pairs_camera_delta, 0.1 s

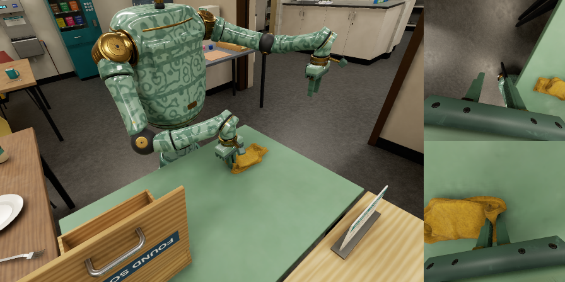R 81 95 927, 15 76 63, -73 52 -45, 9. L 436 -214 975, 8 80 59, -72 46 -52, 40. Base. Camera 645, -7 -81 -59

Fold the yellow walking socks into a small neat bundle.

R: position x=+3 y=+1 z=+5 rotation rx=-0.1 ry=-0.2 rz=+0.3 grip=-5 | L: position x=+0 y=+0 z=+0 | base forward=+0 left=+0 turn_left=+0.0
